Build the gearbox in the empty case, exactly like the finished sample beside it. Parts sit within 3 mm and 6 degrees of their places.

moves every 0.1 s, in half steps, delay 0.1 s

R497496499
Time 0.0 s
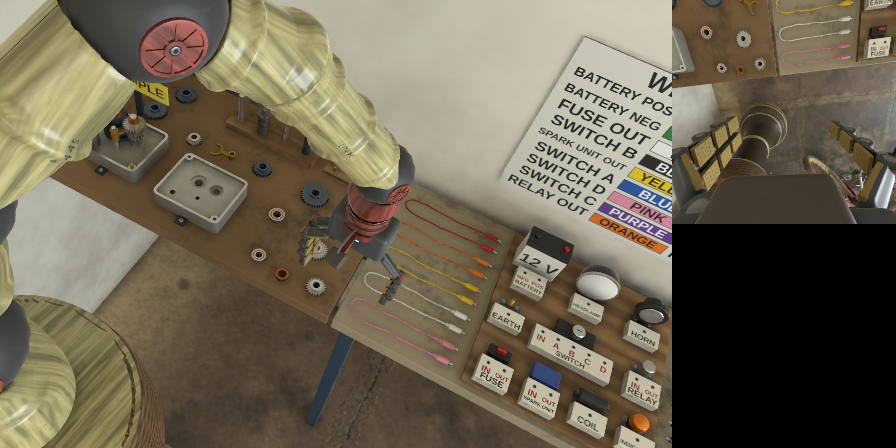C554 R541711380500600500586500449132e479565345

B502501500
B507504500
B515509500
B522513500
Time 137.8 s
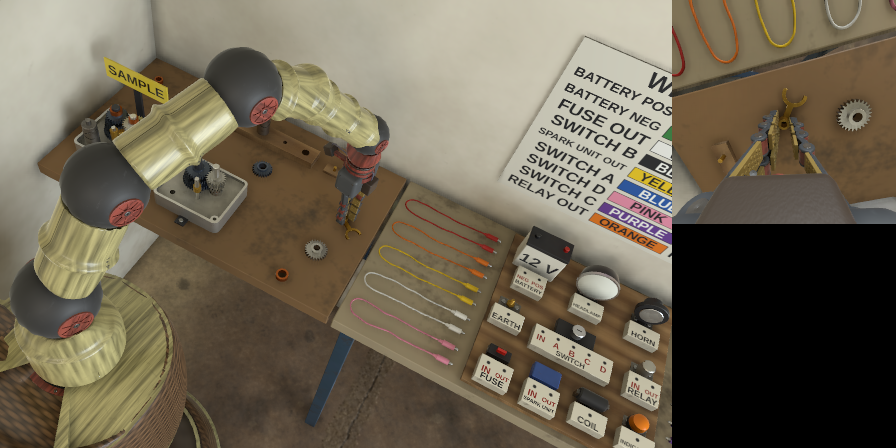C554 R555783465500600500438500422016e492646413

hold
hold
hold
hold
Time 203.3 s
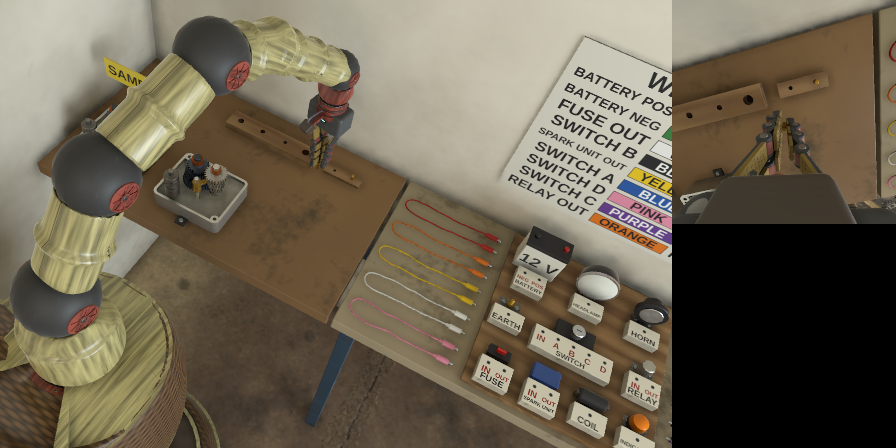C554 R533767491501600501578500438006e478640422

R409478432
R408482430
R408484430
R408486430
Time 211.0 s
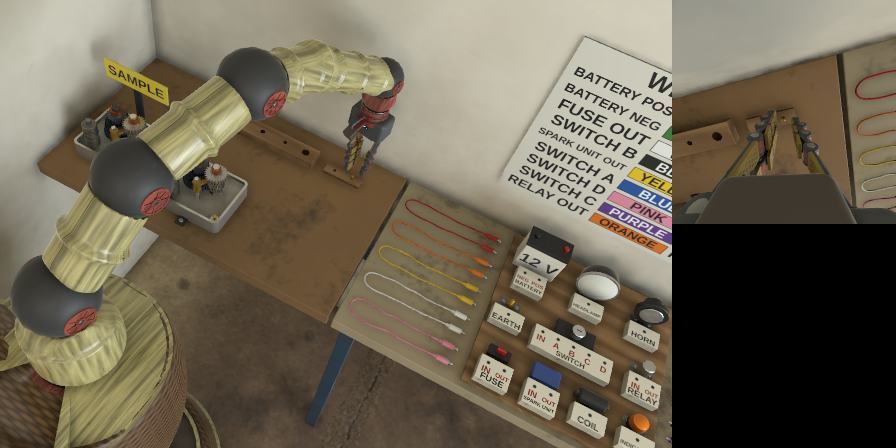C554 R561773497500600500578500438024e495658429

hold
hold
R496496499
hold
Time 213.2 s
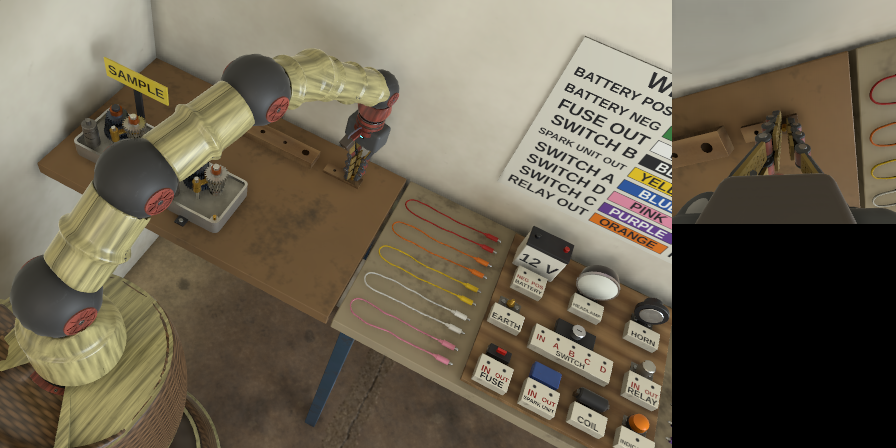C554 R561782498500600500578500438007e496663430

hold
hold
hold
hold
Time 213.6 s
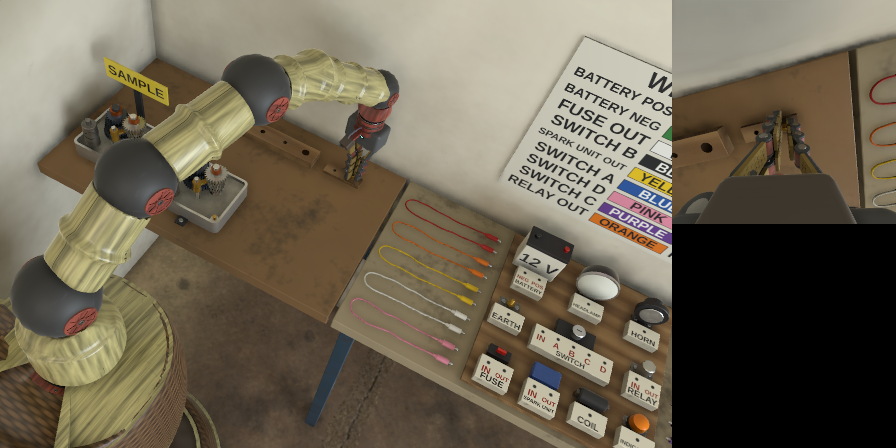C554 R561782498500600500578500438007e496663430

hold
R497482499
R493468498
R472448497
R444442496
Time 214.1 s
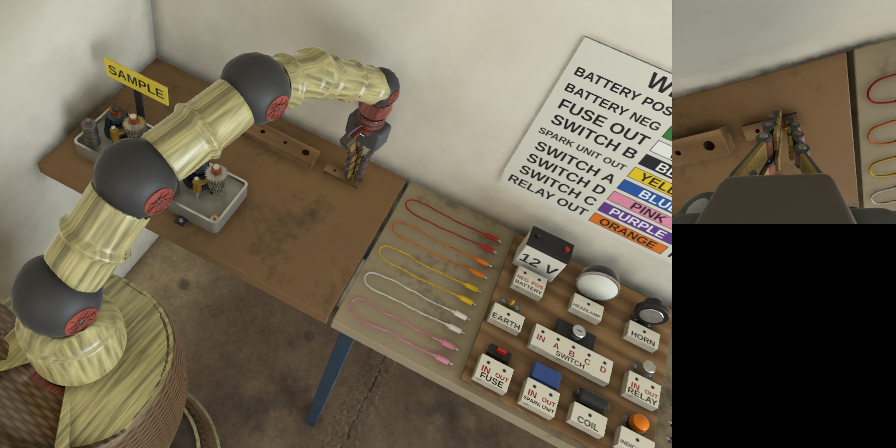C554 R561779498500600500578500438006e495661430

R416444497
R396456498
R387468497
R387474497
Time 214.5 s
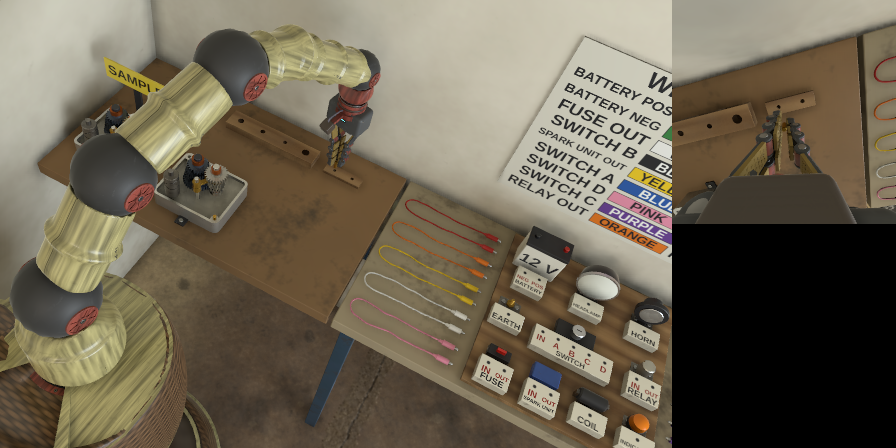C554 R546769497500600501578500438006e485648427

R386478495
R386480495
R384484494
R384484496
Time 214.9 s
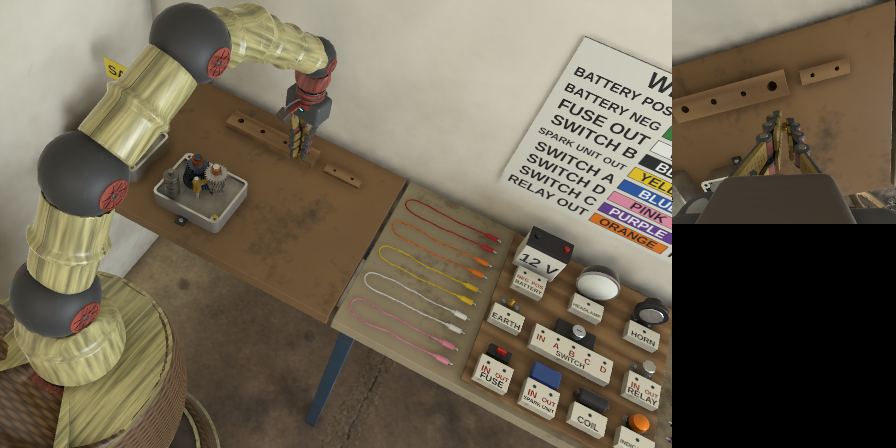C554 R519764497501600500578500438006e469636423

R384488496
R386488495
R386490495
R386492495
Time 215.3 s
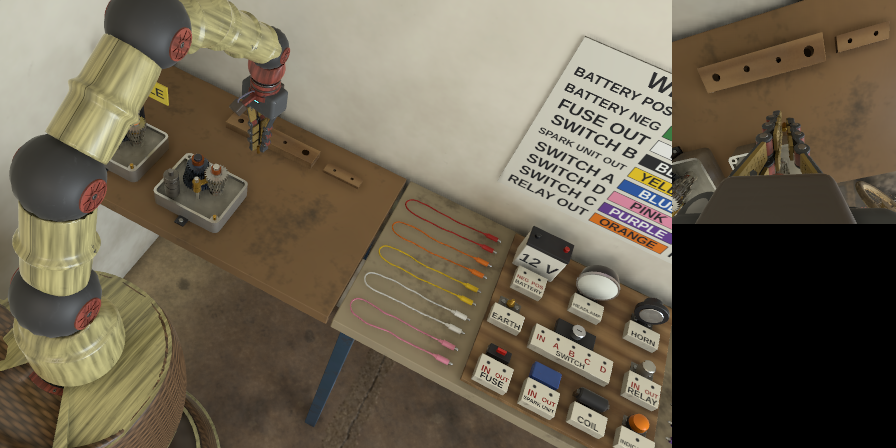C554 R495762496501600500578500438006e456630419

R386498495501500502500
R388504494
R397514495
R410522495
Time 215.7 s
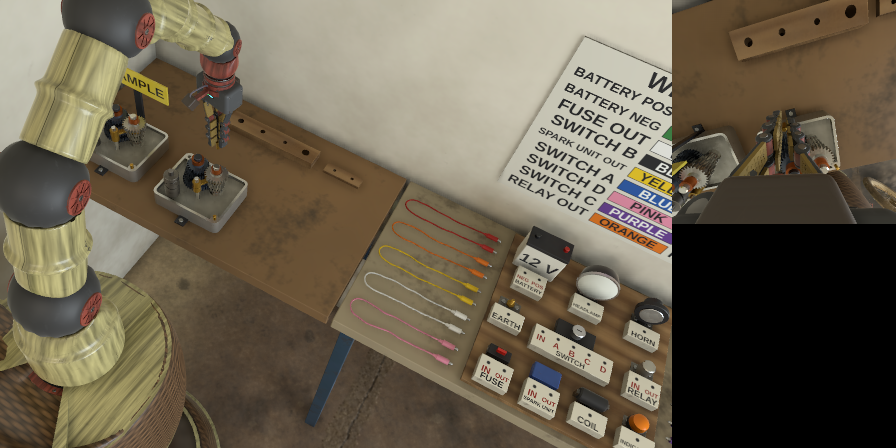C554 R474763496501600500578500438006e448627418

R442526497
R472524497
R492514496
R499504496
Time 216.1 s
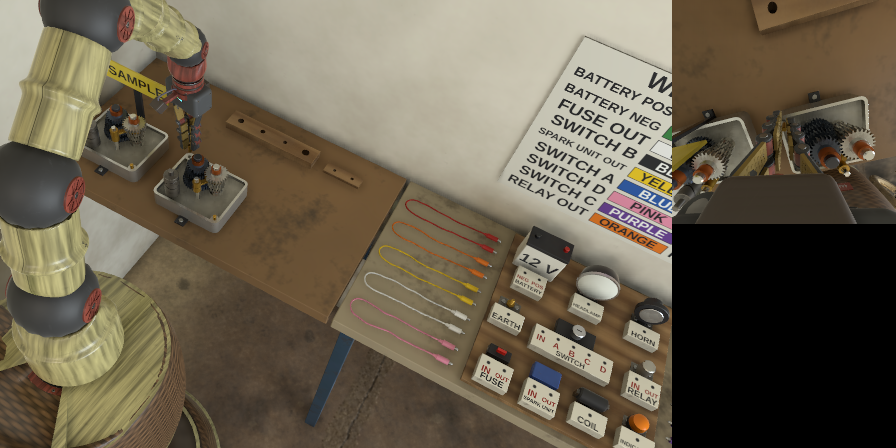C554 R461769496500600500578500438006e443629420

hold
hold
hold
hold
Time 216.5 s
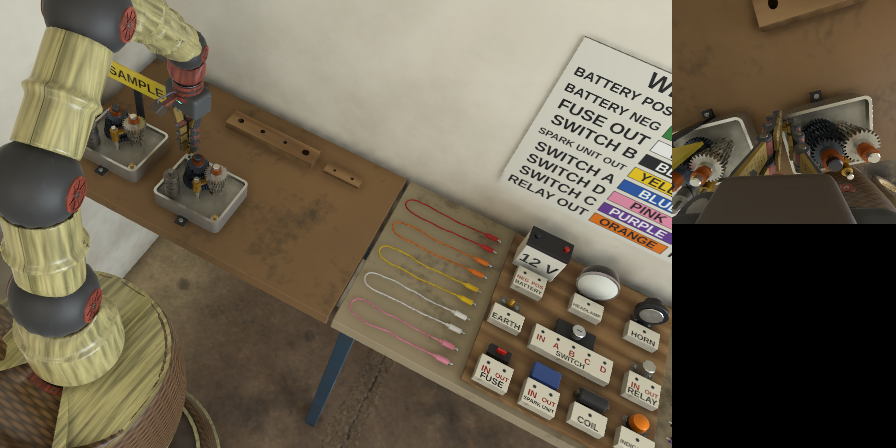C554 R461769496500600500578500438006e443629420

hold
hold
hold
R503496497
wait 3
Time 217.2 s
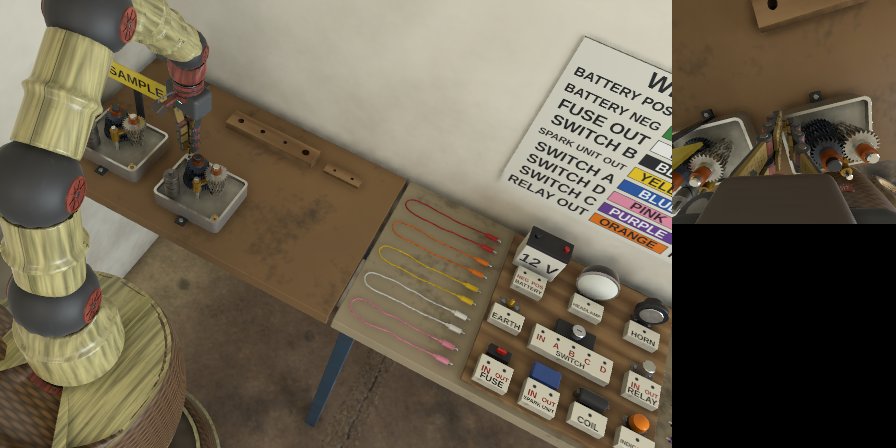C554 R461769496500600500578500438006e443629420

R501500496
R501504496501500502500
R501508496
R499508498501500502500
R499508498
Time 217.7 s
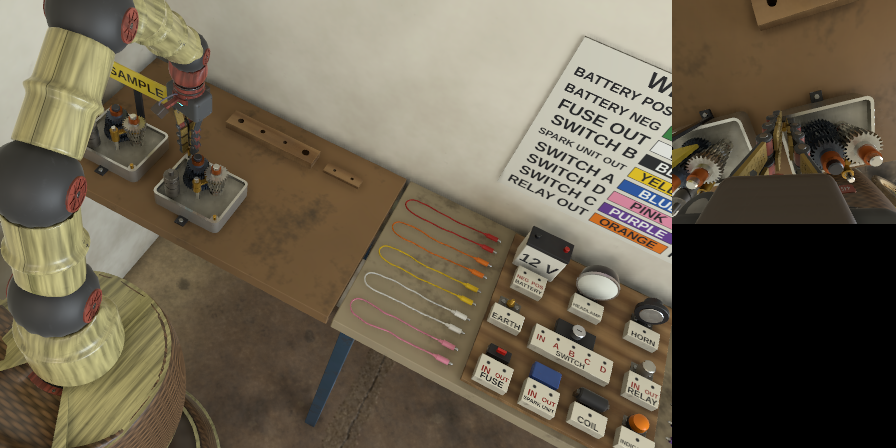C554 R461770495499600500578501438006e444629420

R501504497
R501504497
R501502497
R501504496
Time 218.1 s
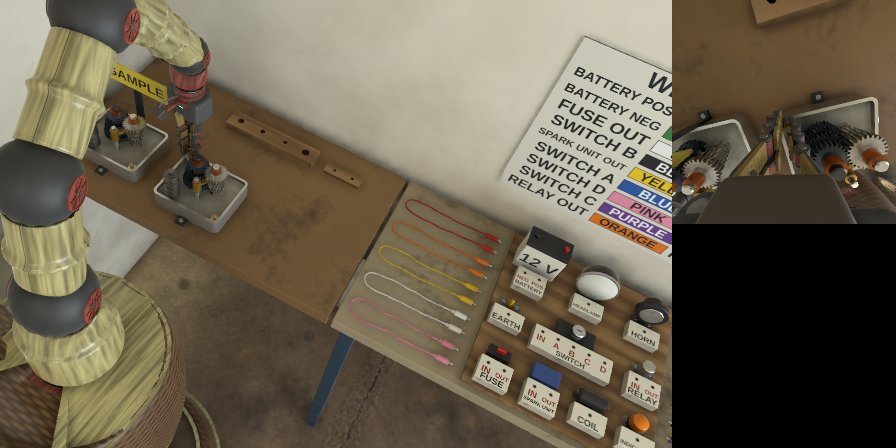C554 R461772496499600501578501438006e444630421

R501506496
R501506496
R501506496
R501504496
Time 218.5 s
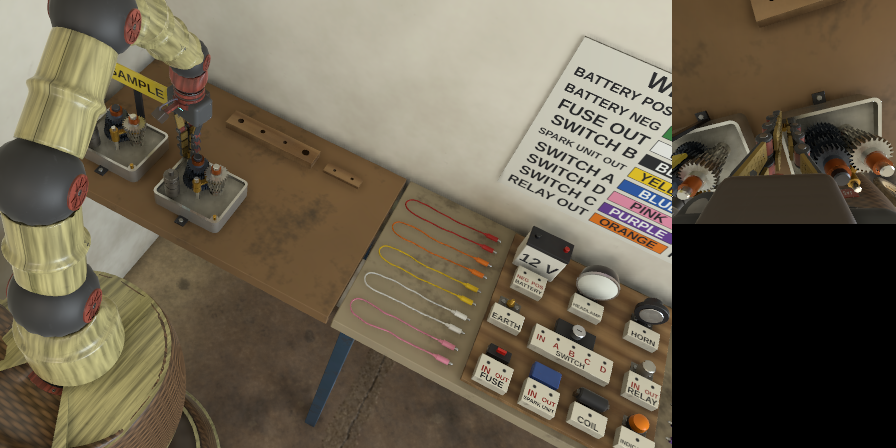C554 R461774495499600501578502438006e444631422

hold
hold
R501498496500500500510
R501498496500500500508
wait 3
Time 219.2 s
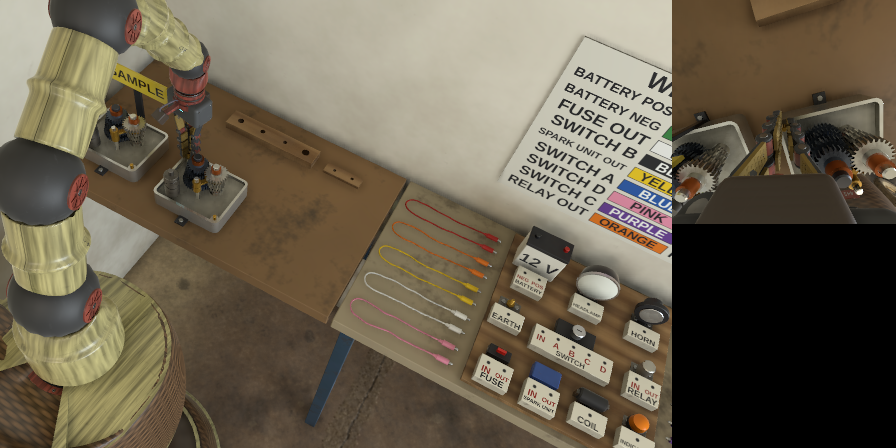C554 R461774495499600501578502438007e444631422

hold
R500492500
R500480500
R502458499
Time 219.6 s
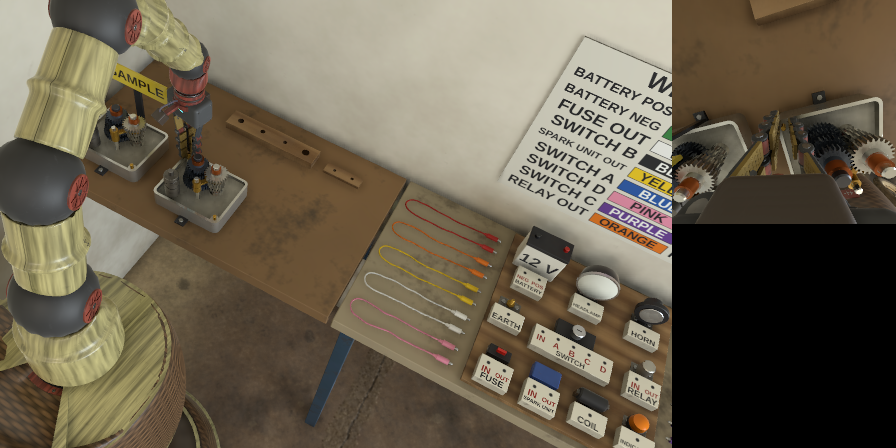C554 R461774495499600501578501438015e444630422

R501432497
R501414497
R501410497
R502414493500500500540
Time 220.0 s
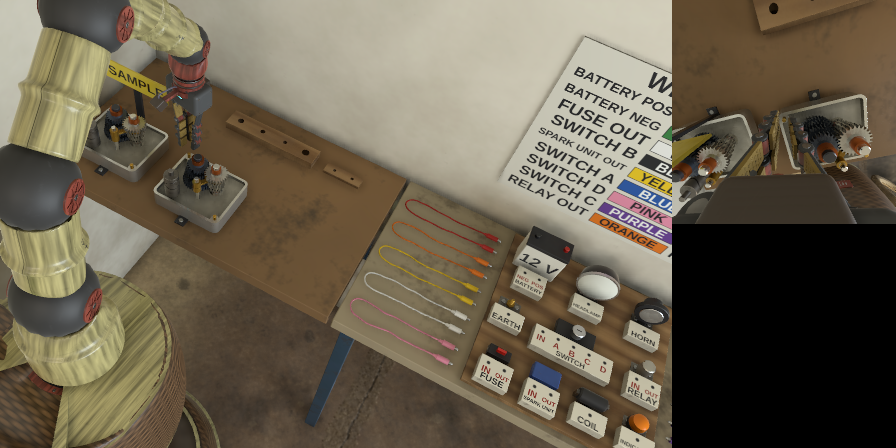C554 R461763495499600501578502438014e443626416

R506418485500500500540
R510420473498500501540
R512418468498500501540
R511426471500500500540
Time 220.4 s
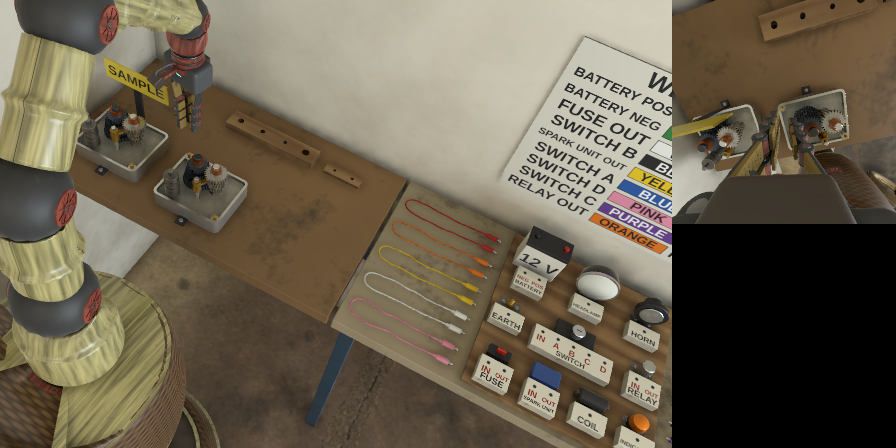C554 R462746493499600501578502438016e441619406

R507446478500500500540
R504468488498500501540
R502486495498500501540
R502496499500500500540
